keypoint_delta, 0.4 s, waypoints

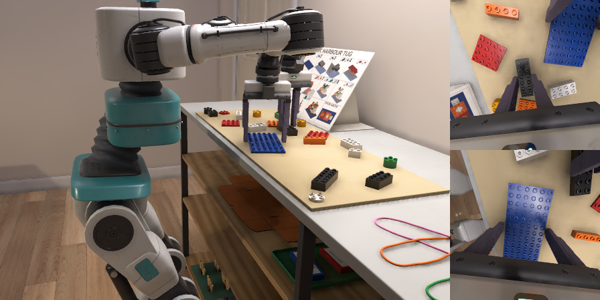R 122 316 1165, 0 100 0, 100 0 1, 102. L 209 303 1306, 0 100 0, -96 0 -28, 31. Base. Camera 1204, 0 29 96, 100 -1 0

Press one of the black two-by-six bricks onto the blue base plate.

R500492498500500500500500500 L498494498517500505483500495 B500500500
